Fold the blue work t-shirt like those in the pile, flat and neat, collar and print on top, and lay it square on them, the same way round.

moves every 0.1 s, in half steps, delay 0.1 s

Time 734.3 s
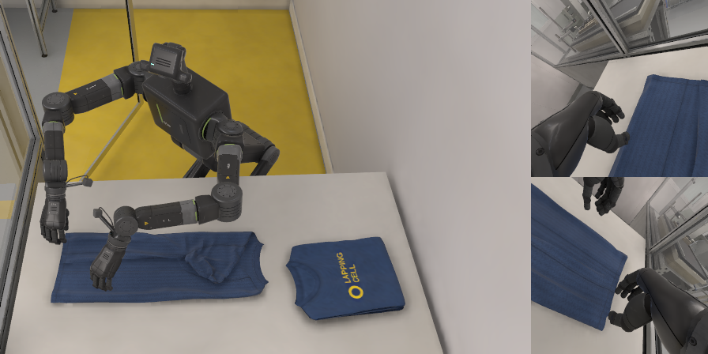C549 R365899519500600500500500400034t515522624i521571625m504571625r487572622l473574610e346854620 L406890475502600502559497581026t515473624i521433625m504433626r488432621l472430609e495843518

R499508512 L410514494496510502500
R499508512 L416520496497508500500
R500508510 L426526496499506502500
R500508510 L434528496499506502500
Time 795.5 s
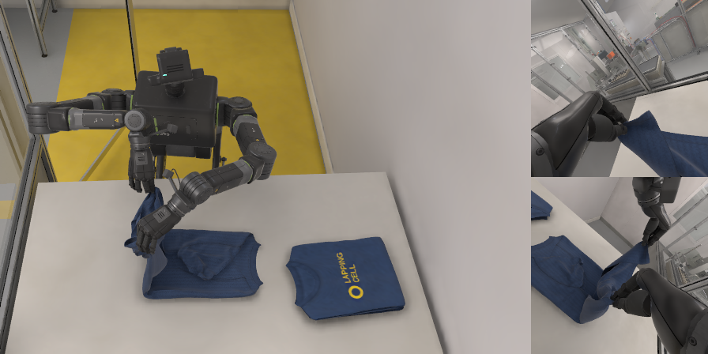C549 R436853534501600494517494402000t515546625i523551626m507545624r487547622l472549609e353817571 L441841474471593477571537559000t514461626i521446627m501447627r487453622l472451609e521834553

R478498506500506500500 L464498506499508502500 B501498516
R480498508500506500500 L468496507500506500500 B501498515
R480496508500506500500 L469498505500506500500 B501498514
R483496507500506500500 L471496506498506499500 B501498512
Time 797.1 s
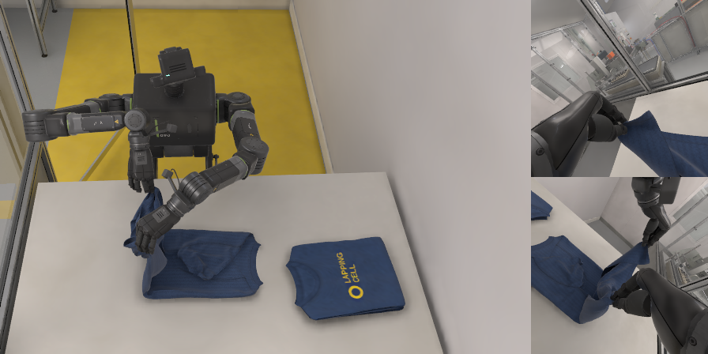C549 R436852534501600494517493402000t515546625i523551626m507545624r487547622l472549609e353818563 L441841474471593476571538559000t514461626i521446627m501447627r487453622l472451609e515833558

hold
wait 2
R508500503 L509500504
R515504503500498500500 L519504504
R523508502500496500500 L529508504499498502500
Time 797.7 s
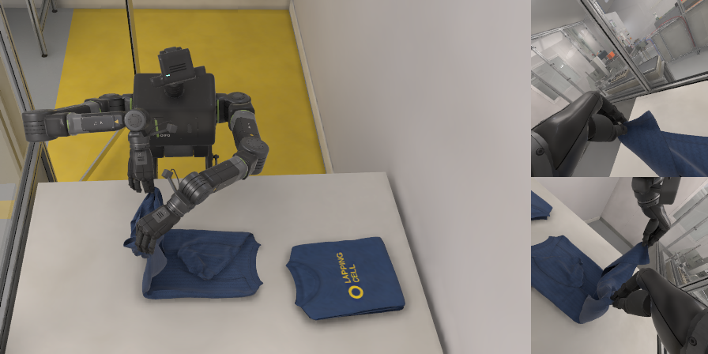C549 R436853534501600494517493402000t515546625i523551626m507545624r487547622l472549609e353818563 L441841474471593476571538559000t514461626i521446627m501447627r487453622l472451609e516834558

R529510504500496500500 L538510505
R536514504500496500500 L547516507499498502500
R544518504500494500500 L556520508499498502500
R551522505498492499500 L563526509499498502500
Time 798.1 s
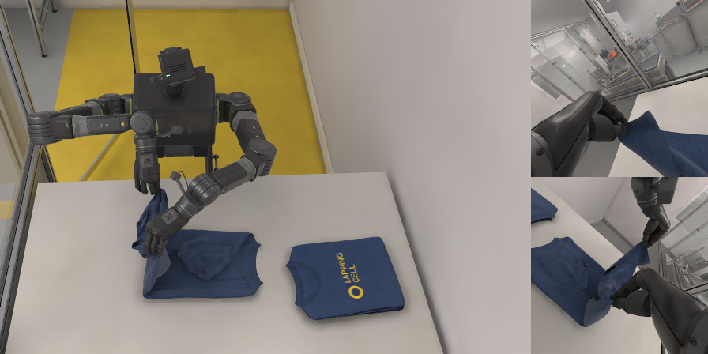C549 R441855534501600494519494402000t515546625i523551626m507545624r487547622l472549609e357818561 L448844475470592475570538560000t514461626i521446627m501447627r487453622l472451609e523836559

R555526505498492499500 L567528509498496503500
R556526504498492499500 L570532509498496503500e564526521
R555528505500492500500 L567532509
R554530504500492500500e546502484 L567534509497498500500
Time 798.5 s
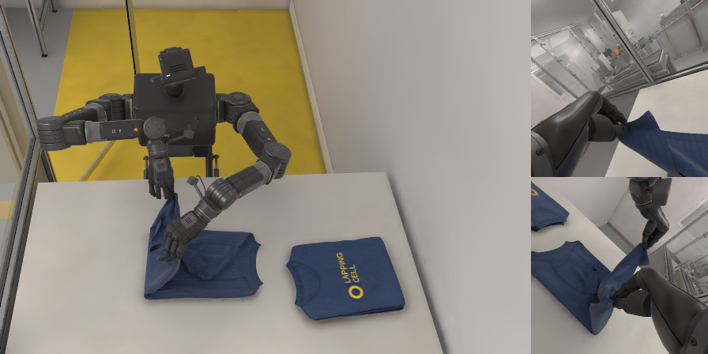C549 R452860534502600493524493403000t515546625i523551626m507545624r487547622l472549609e366819556 L461850476469591473568541561000t514461626i521446627m501447627r487453622l472451609e535842562

R553530506500492500500e546506484 L563536509497496500500
R551528505498492499500e545512483 L563538509498496503500
R548530505498492499500e545516483 L560538509498496503500
R546532504498492499500e541516485 L559538508
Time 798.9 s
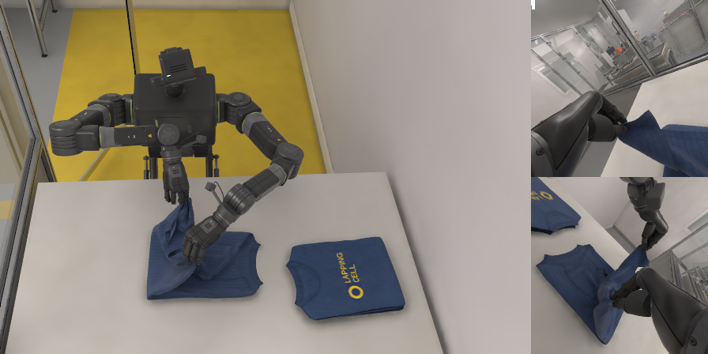C549 R463867535502600494530493405000t515546625i523551626m507545624r487547622l472549609e375820553 L474858477469591471566542562000t514461626i521446627m501447627r487453622l472451609e546847567

R546534504500492500500e542516486 L557538507499498502500
R544536504500492500500 L557542507499498502500
R544534504500494500500 L555540505
R543534506498494499500 L551544508499498502500
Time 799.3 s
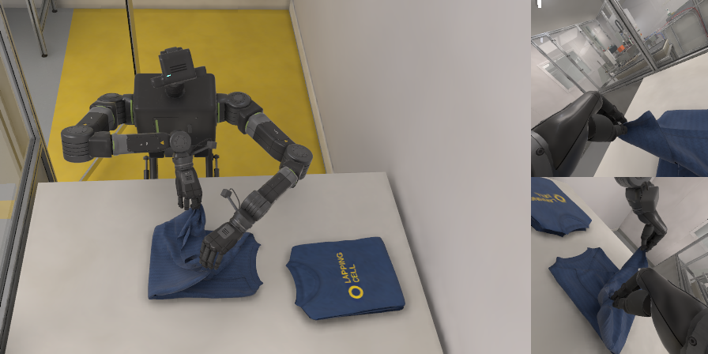C549 R472874535502600493535493406000t515546625i523551626m507545624r487547622l472549609e384823550 L486866478468590469564544562000t514461626i521446627m501447627r487453622l472451609e554854572

R542534503 L550542506
R539536504501496498500 L551546508500498500500
R539538504500494500500 L550546506498498499500
R536538504 L547548507e520526524
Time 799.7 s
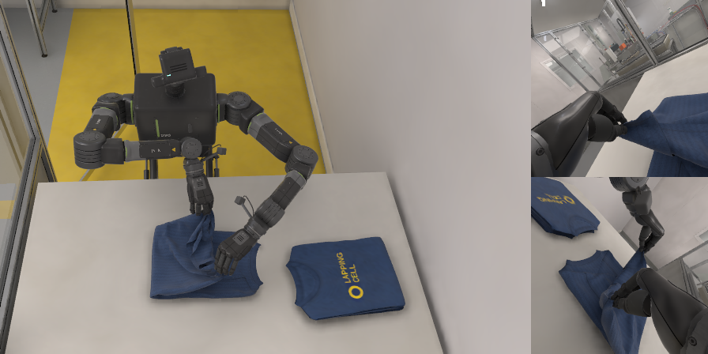C549 R481881536502600494538493408000t515546625i523551626m507545624r487547622l472549609e392827548 L497875479468589469563545563000t514461626i521446627m501447627r487453622l472451609e559860577

R536536504498496499500 L544546507499498502500e518524523
R532534503500496497500 L540542507499498502500
R528532503501496498500 L535540506
R525530503500496500500e527512500 L530538502
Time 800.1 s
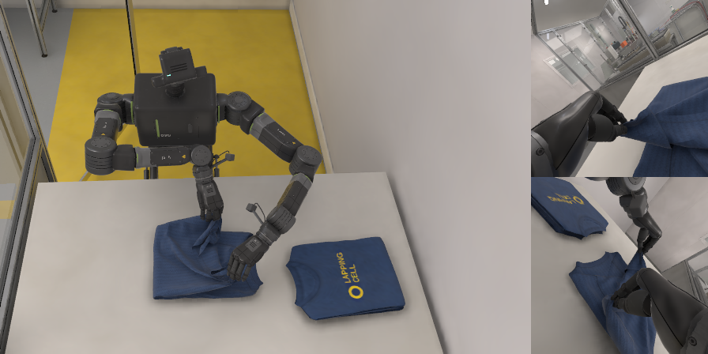C549 R489889536503600493540493409000t515546625i523551626m507545624r487547622l472549609e399832547 L506885480468589467562546563000t514461626i521446627m501447627r487453622l472451609e563865582

R522526504500496500500e529512501 L528534503499498502500
R519522504 L524530505
R515520503498498499500 L521526505
R513516502498498499500 L515522503
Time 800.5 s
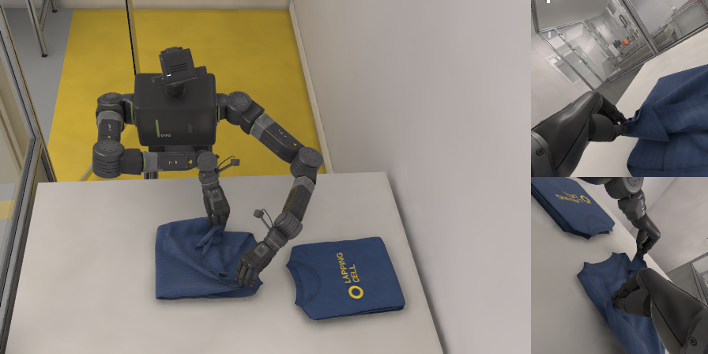C549 R494895536502600494543494410000t515546625i523551626m507545624r487547622l472549609e404834547 L512892480467588467561547564000t514461626i521446627m501447627r487453622l472451609e564870584

R510514503e511528495 L513518502
R509512501500498500500e509534494 L510514503
R506508502e506530495 L508510503
R502504501
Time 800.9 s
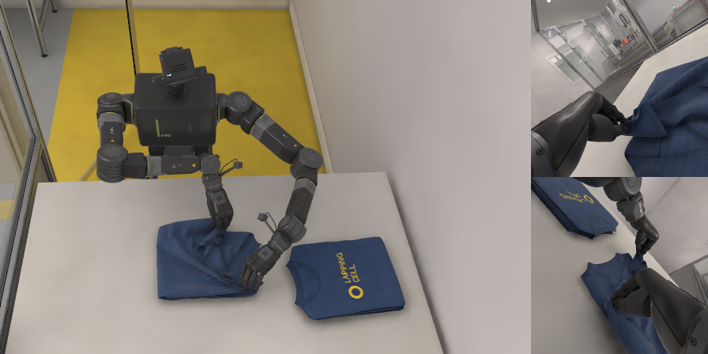C549 R496898537503600494544493410000t515546625i523551626m507545624r487547622l472549609e407839546 L515897481467588466561547564000t514461626i521446627m501447627r487453622l472451609e565872585

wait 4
L497498500
hold
hold
hold
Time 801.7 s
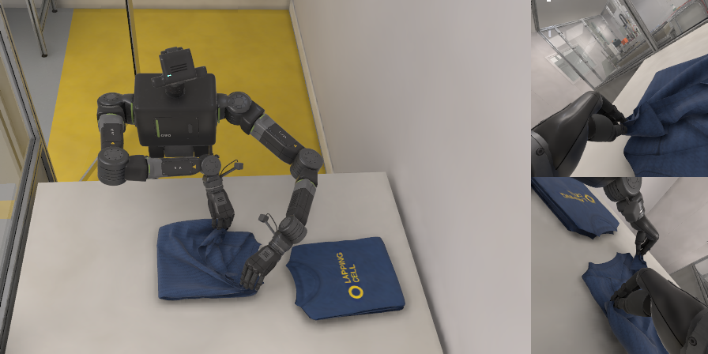C549 R497899536503600493544493410000t515546625i523551626m507545624r487547622l472549609e407841546 L516898481467588467561547564000t514461626i521446627m501447627r487453622l472451609e565873586

R500500500e501512498 L499500502
R500504500e502522497 L502506501
R501510498503498500500e501530496 L503514500
R504514498504498501500e505532496 L504518501
R504514495e507532497 L504518501498498499500
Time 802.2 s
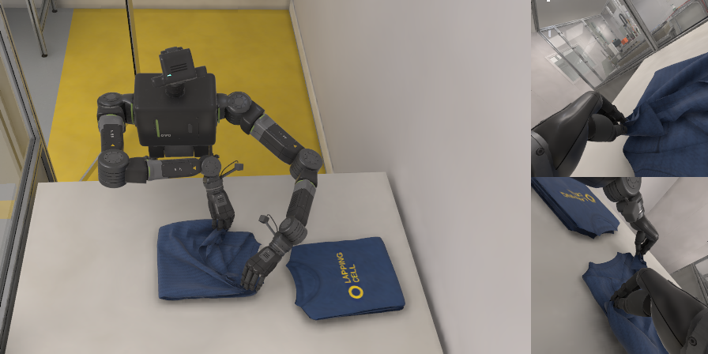C549 R497900536503600494544494410000t515546625i523551626m507545624r487547622l472549609e407844545 L516899480467588466561547564000t514461626i521446627m501447627r487453622l472451609e565873586

R505514496503500502500e508532499 L506518502
R502510497e506530499 L503514502
R501508498e503526500 L500510503
Re503516500 L499502502
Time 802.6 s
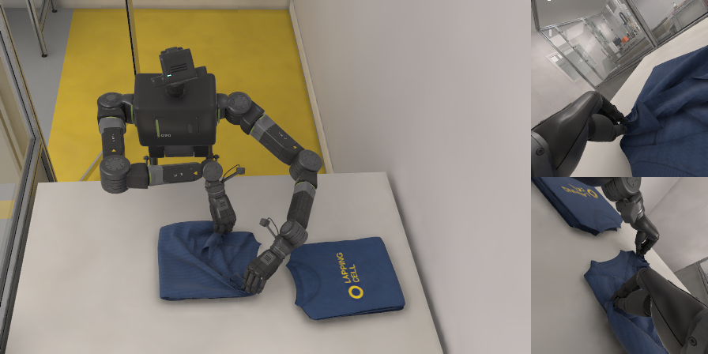C549 R498903535501600497544496410000t515546625i523551626m507545624r487547622l472549609e408850545 L518904480468588466561547564000t514461626i521446627m501447627r487453622l472451609e565875586

hold
hold
hold
hold
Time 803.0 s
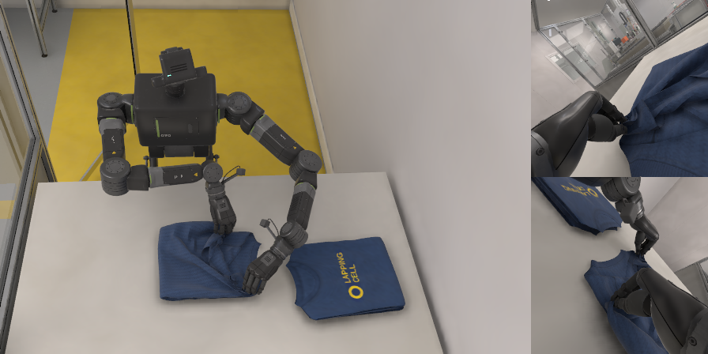C549 R499904535501600497544496410000t515546625i523551626m507545624r487547622l472549609e408852545 L518904480468588466561547564000t514461626i521446627m501447627r487453622l472451609e564876586

Rt504530485i495481491m498496497r500502500l499502500 Lt505466484i498520491m504510494r500498500l500498500
R499496502t501508496i498495497m498508501r500507500l498508501 L500496503t503486493i500504497m503499497r500493500l498491501
R499494502t500483500i499513500m498523502r500522500l499520501 L502496501t501512499i499486499m501488499r499474502l499480501
R499492502t501474501i498519500m499524502r500526501l500521500 L503494502t500521499i499481499m501485499r499472502l500479500
R499492502t501473501i497520499r501517500 L503492502t500524500i499480499m501486499r501482499l501485499
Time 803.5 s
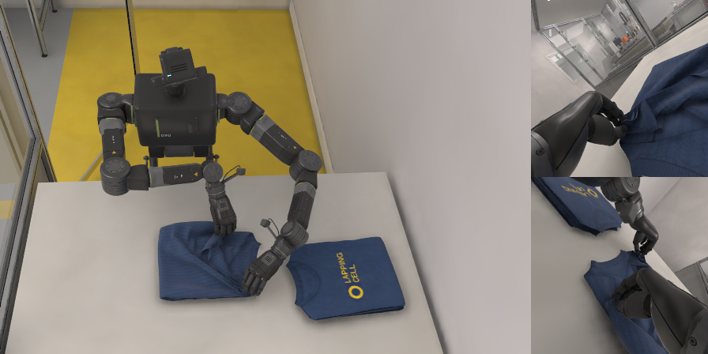C549 R499904535501600497544496410003t515541624i523559626m504559625r487562622l470563611e408852545 L518904480468588466561547564010t515464624i521439626m503439626r487436623l470436610e564876586

R499490502t500483499i498513499m500510500r501508499l501508499 L504490501t500513499i500490499m501489499r501495498l501491499
R500488503501498498500t500493499i499505499r500502499l501505499 L506490502t500503500i500498500m500494500l501495500
R500486503t500498500 L509488501m500498500l501497500
R499482502i500499500l501502500 L512484504500502500500
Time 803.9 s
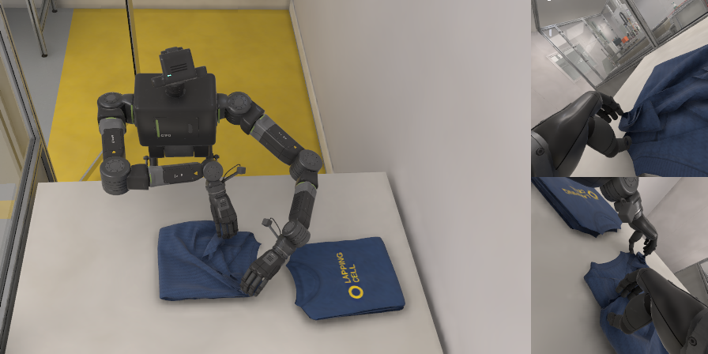C549 R499902535502600497545497411041t515519624i521575625m504574625r488575622l472575609e408851545 L520903480468588466561547564041t515482624i521425625m504425625r488425622l472424610e565875586

R497476500500498500500 L514480505
R497470500500496500500 L511476508503496500500
R493466500500494500500 L509468511504492498500
R485460494500490500500 L507458517506486495500
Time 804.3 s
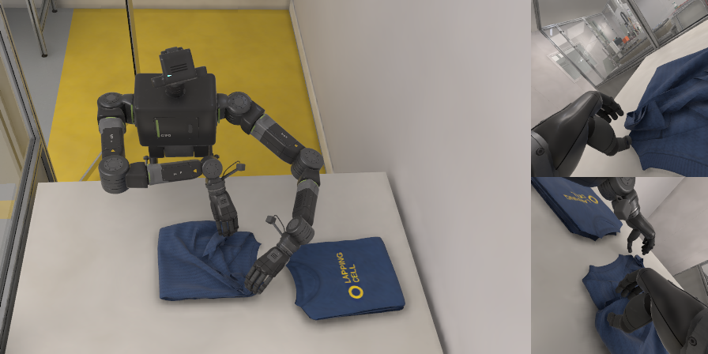C549 R499897535502600497547497412040t515519624i521574625m504574625r487575622l473577609e408850545 L523899481468589466560546565040t515481625i521426626m504426625r488425622l472423609e566874587

R476452485500486500500 L508450523510482493500e523452519
R464450474500486500500 L506446529511480491500e524446522
R455452467500486500500 L505444534510480493500e522448524
R450458464500486500500 L505448534510482493500
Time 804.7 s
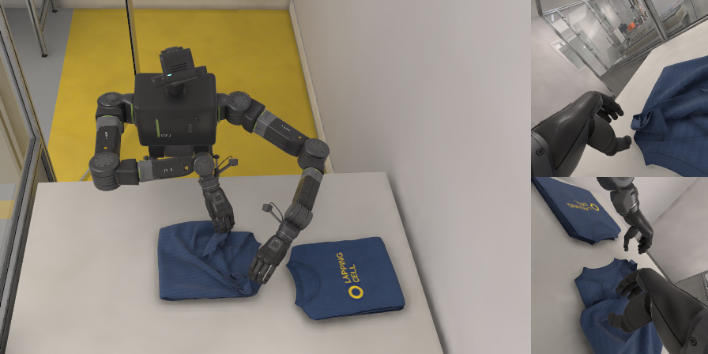C549 R494889531502600497554497416040t515519624i521574625m504574625r487575622l473577609e401846544 L525890486477592469554539575040t515481625i521426626m504426625r488425622l472423609e570865591

R450462464500488500500 L504452532509484494500
R455470467500490500500 L501456530506488495500
R461476472500492500500 L501464526505490496500
R475484484e474494501 L500478517505494496500
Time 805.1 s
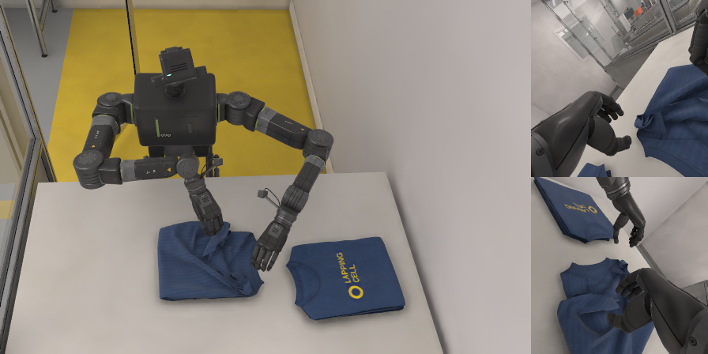C549 R485882524502600498561497421040t515519624i521574625m504574625r487575622l473577609e390844544 L526881492483594472547533582040t515481625i521426626m504426625r488425622l472423609e574858596

Re489492502
L498496503
hold
hold
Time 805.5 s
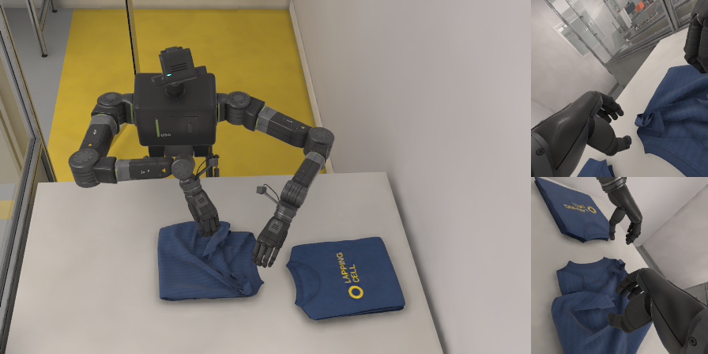C549 R483881522502600498562497422040t515519624i521574625m504574625r487575622l473577609e387843544 L526880493485595473546531583040t515481625i521426626m504426625r488425622l472423609e574856597

hold
R491498496498498499500t500497500i500503500m500503500r500503500l500503500 L492496504500502500500t500502500i500497500m500497500r500497500l500497500
R484498488498496499500t500495500i500505500m500505500r500505500l500505500 L488496506t500505500i500495500m500495500r500495500l500495500
R475498480500492497500 L485498511501504498500
R469498475501490498500 L479498515502506497500
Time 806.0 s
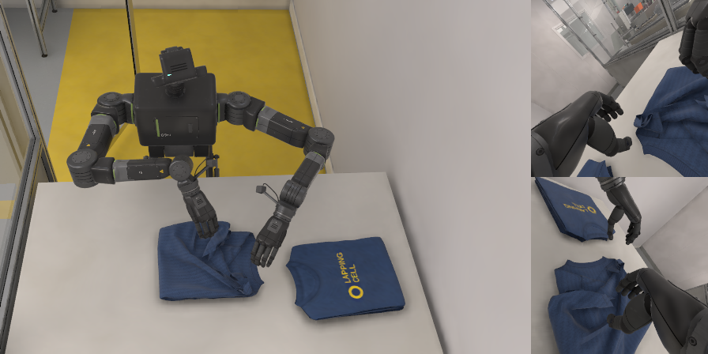C549 R481881521502600497563496423047t515516624i521578625m504578625r487578622l473581609e385843544 L525880494485595473547531583047t515484625i521422626m504422625r487422622l472419609e574856596

R461498469500488500500m500501500 L474498518502506497500
R457498464498486499500 L469496519505508496500
R448500455498484499500 L464498523505510496500
R444502452500480497500 L457498526505510496500
